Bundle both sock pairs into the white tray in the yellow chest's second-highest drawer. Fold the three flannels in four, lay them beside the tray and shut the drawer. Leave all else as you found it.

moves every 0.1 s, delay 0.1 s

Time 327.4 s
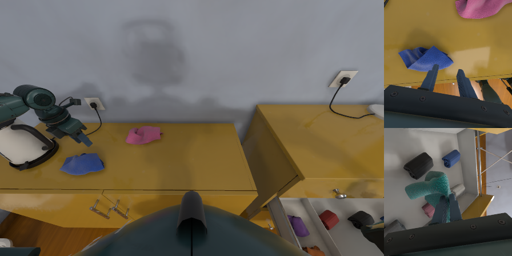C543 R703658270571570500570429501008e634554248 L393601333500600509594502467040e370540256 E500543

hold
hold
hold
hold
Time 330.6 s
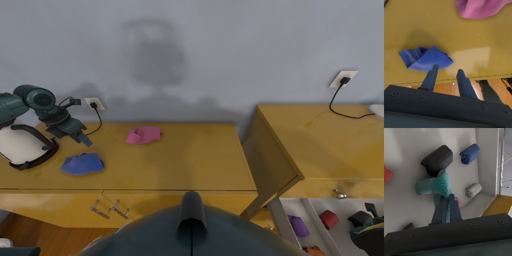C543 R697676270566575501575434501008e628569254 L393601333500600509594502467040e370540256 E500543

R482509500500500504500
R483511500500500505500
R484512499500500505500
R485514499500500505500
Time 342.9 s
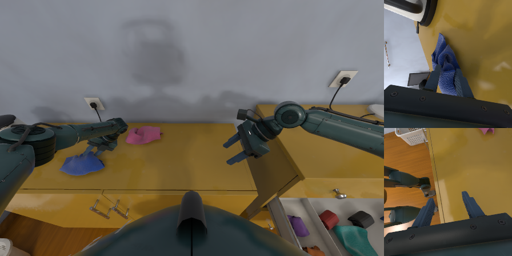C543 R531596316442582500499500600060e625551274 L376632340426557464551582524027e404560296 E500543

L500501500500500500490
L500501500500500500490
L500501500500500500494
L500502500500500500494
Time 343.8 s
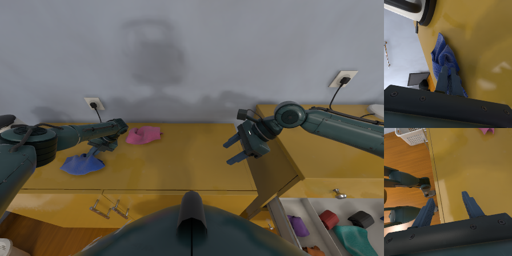C543 R531596316442582500499500600060e625551274 L376633340426557464551582524005e404561297 E500543

hold
L502490500503501497500
L505479499505501495500
L506472498506501493500
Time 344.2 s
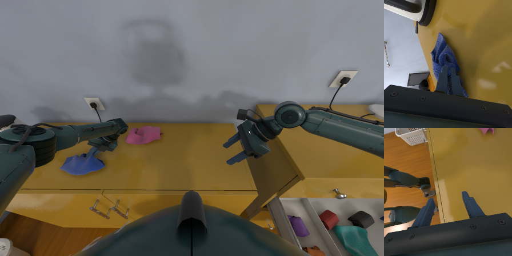C543 R531596316442582499499500600060e625551274 L376632339426558466553581525005e402559296 E500543

L506472497506501493500
L507472498506501493500
L510471498507501494500
L515468498510499493500
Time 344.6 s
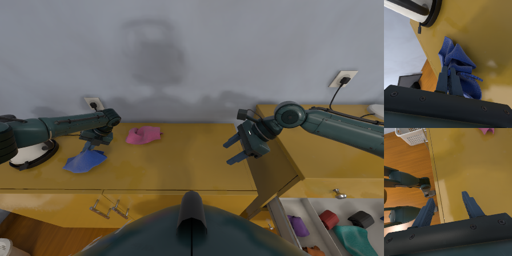C543 R531596316442582499499500600060e625551274 L379620339432568473561573531004e391550290 E500543

L519465497512497492500e483479485
L523464497514496492500
L526463497514495492500
L527462497514495492500
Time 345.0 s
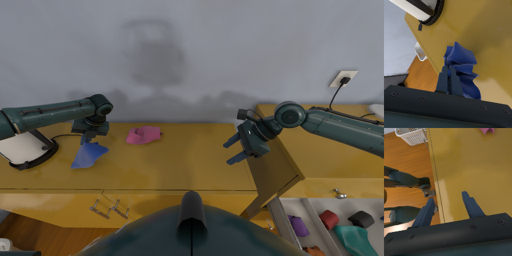C543 R531596316442582499499500600060e625551274 L386605338440578484567560544004e384542282 E500543

L526462498514496492500
L526461498515496492500
L526461497515496492500
L526461497514496492500e495487491
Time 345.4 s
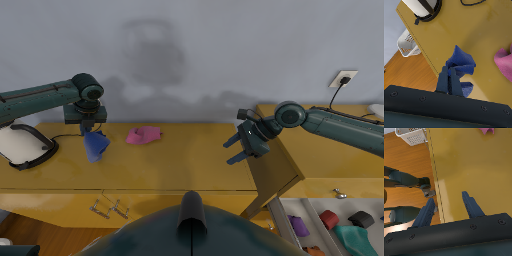C543 R531595316442582499499500600060e625551274 L398588337450587499569541559004e380537277 E500543

L527461498514496492500e497487494
R501499501 L529461498514495492500e499489497
R500498502500500501497 L531464498514495492500e501488499
R500495504500500506500 L536467498511496491500e505488505
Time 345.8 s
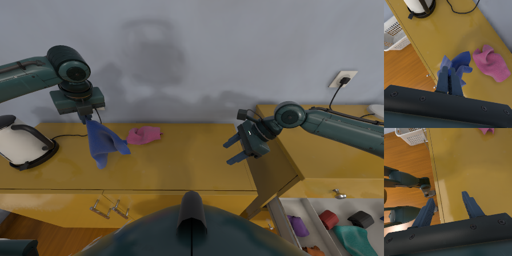C543 R531596316442582499499500600060e625551274 L409572335460590515569519570004e378532274 E500543

R499492506500500513493 L540469498508496489500e508487509
R499491508500500516500 L544471498507496488500e512480511
R500490509501500516496 L546473498506495488500e514476511
R500488509501500517500 L547473498506495488500e517478513
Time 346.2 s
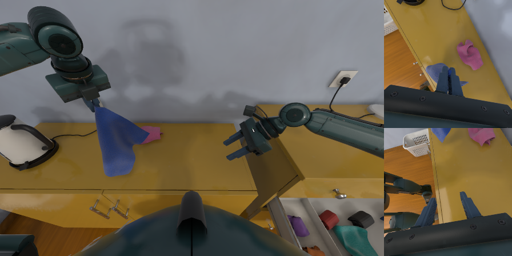C543 R530593319431572499499500600052e626552271 L426558335472592526565499576004e382525277 E500543

R500488510500500517496 L547473498507495488500
R500489510500500516500 L547473498507496489500
R500488510500500516496 L547473499507496489500
R501488509500500517500 L547473499507495488500
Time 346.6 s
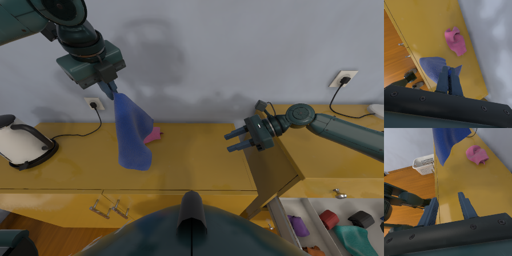C543 R530587323415553499499500600044e627555267 L446547334485593533558481579004e389517283 E500543

R500489508500500516500 L543474498506495489500
R500493505500500510500 L527483498504498493500e513488506
R500497502 L510495500
hold
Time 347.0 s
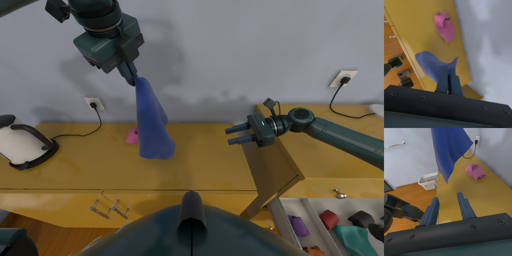C543 R530583326406535499499500600040e627559266 L463537333495591540550467580004e397511288 E500543

hold
hold
hold
hold
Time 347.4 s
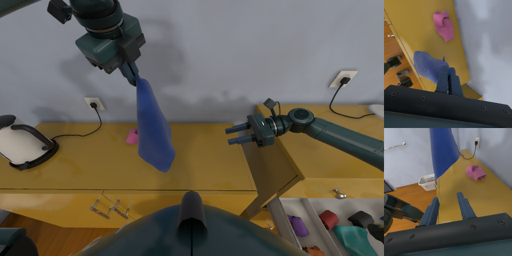C543 R530583326406534499499500600040e627559266 L463537333496591541550467580004e397511288 E500543

hold
hold
hold
hold
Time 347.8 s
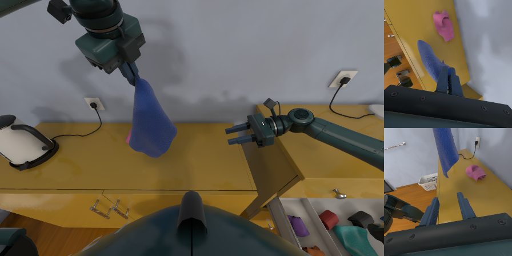C543 R530583326406534499499500600040e627559266 L463537333496591541550467580004e397511288 E500543

hold
hold
hold
hold
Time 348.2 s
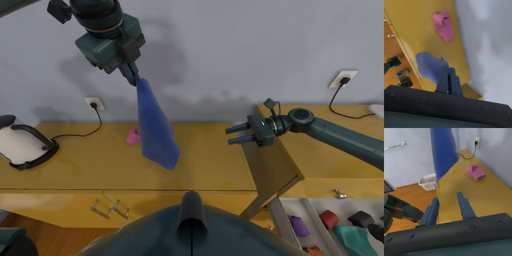C543 R530583326406534499499500600040e627559266 L463537333496591541550467580004e397511288 E500543

hold
hold
hold
hold
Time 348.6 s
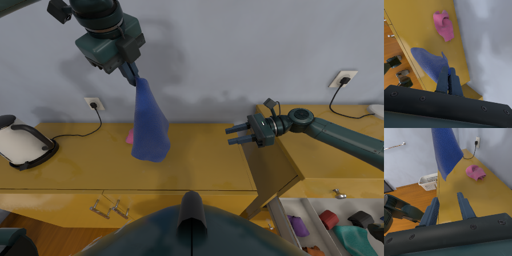C543 R530583326406534499499500600040e627559266 L463537333496591541550467580004e397511288 E500543

hold
hold
hold
hold
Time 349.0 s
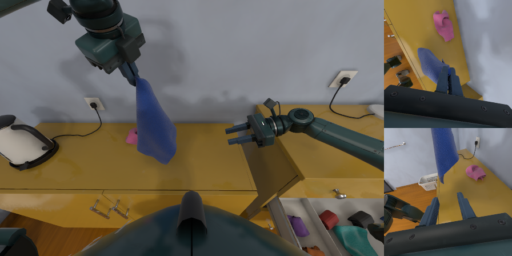C543 R530583326406534499499500600040e627559266 L463537333496591541550467580004e397511288 E500543

hold
hold
hold
hold
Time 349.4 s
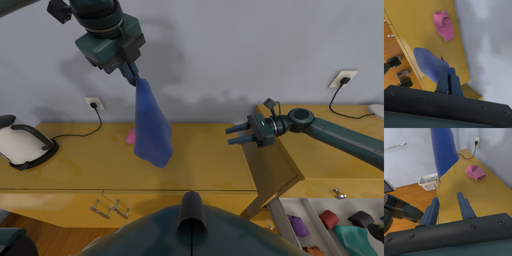C543 R530583326406534499499500600040e627559266 L463537333496591541550467580004e397511288 E500543

hold
hold
hold
hold
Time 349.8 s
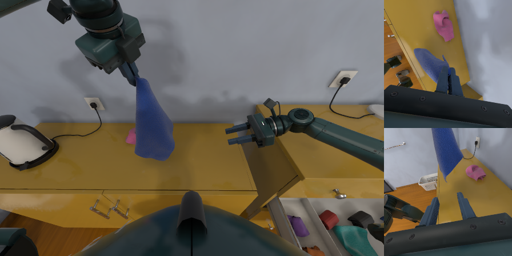C543 R530583326406534499499500600040e627559266 L463537333496591541550467580004e397511288 E500543

hold
hold
hold
hold
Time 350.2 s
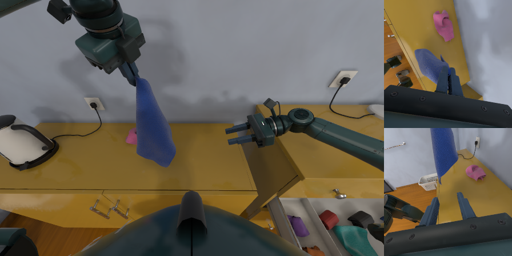C543 R530583326406534499499500600040e627559266 L463537333496591541550467580004e397511288 E500543

hold
hold
hold
hold
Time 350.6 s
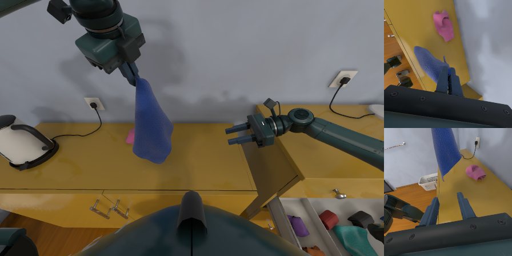C543 R530583326406534499499500600040e627559266 L463537333496591541550467580004e397511288 E500543

hold
hold
hold
hold
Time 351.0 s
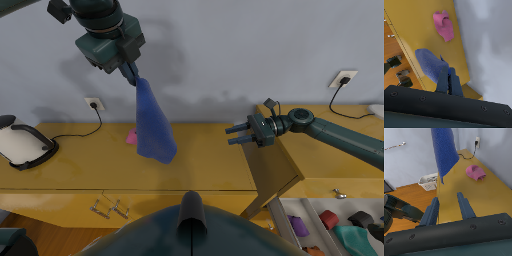C543 R530583326406534499499500600040e627559266 L463537333496591541550467580004e397511288 E500543

hold
hold
hold
hold
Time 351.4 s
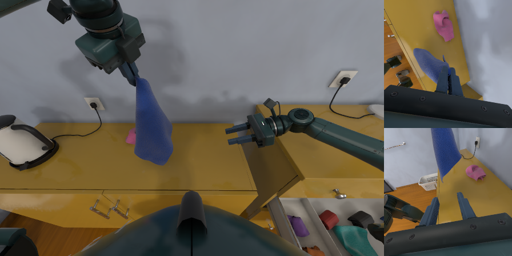C543 R530583326406534499499500600040e627559266 L463537333496591541550467580004e397511288 E500543

hold
hold
hold
hold
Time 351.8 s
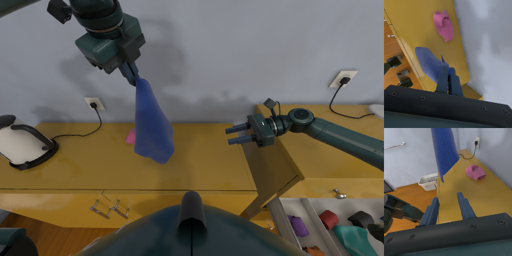C543 R530583326406534499499500600040e627559266 L463537333496591541550467580004e397511288 E500543

hold
hold
hold
hold
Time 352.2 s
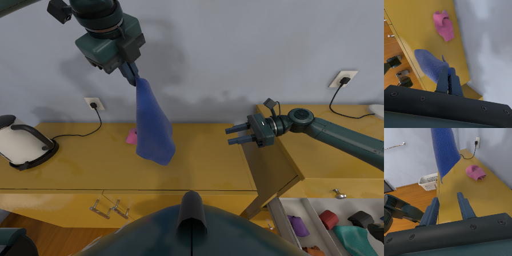C543 R530583326406534499499500600040e627559266 L463537333496591541550467580004e397511288 E500543

hold
hold
hold
hold
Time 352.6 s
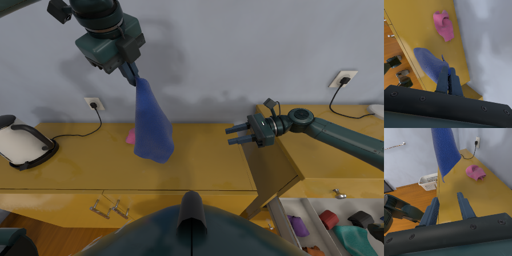C543 R530583326406534499499500600040e627559266 L463537333496591541550467580004e397511288 E500543

hold
hold
hold
hold
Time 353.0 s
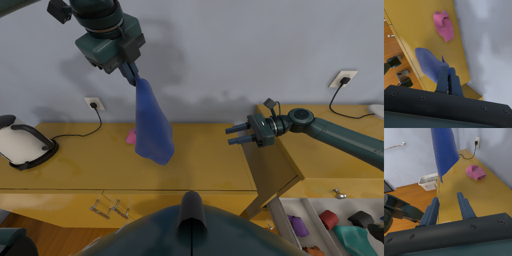C543 R530583326406534499499500600040e627559266 L463537333496591541550467580004e397511288 E500543

hold
hold
hold
hold
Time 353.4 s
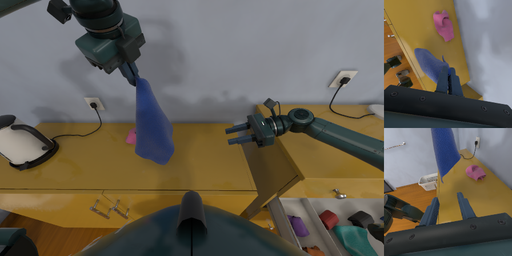C543 R530583326406534499499500600040e627559266 L463537333496591541550467580004e397511288 E500543

hold
hold
hold
hold
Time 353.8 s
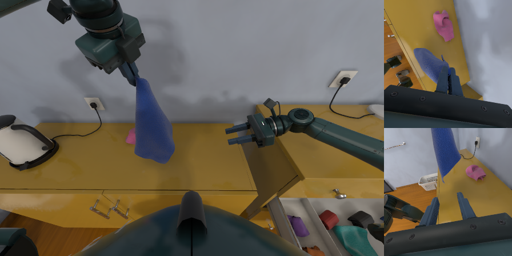C543 R530583326406534499499500600040e627559266 L463537333496591541550467580004e397511288 E500543

L500499501501505499500
L500499501501511499500
L500500501500514500500
L501501501500514500500
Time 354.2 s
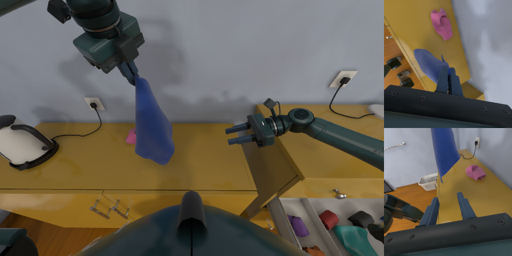C543 R530583326406534499499500600040e627559266 L463537333500591541556466576004e395513287 E500543

L501500501500515500500
L501499501500515500500
L501500501500515500500
L501500501501514500500
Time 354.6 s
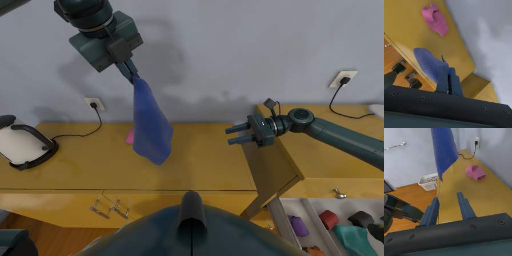C543 R530583326406534499499500600040e627559266 L463537334509591540572467560004e393516286 E500543

L501500501501514500500
L501500501500515500500
L501500501500515500500
L500499501500514500500
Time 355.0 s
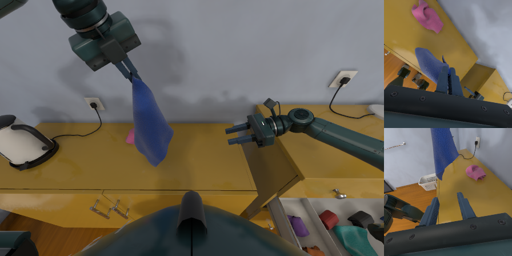C543 R530583326406534499499500600040e627559266 L464537334517591538582466545004e391518286 E500543

L500500500500514500500
L500500500500515500500e497502497
L501500500500515500500
L501499500500514500500
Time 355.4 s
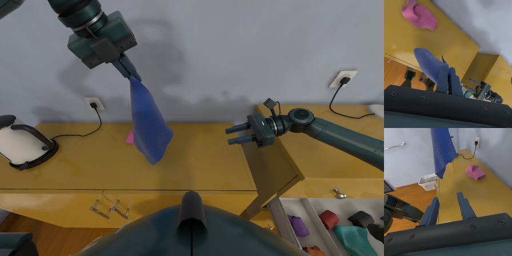C543 R530583326406534499499500600040e627559266 L464537334524591533590466527004e390520285 E500543

L500500500500514500500
L500500501501514500500
L500500500500514500500
L500500500500514500500
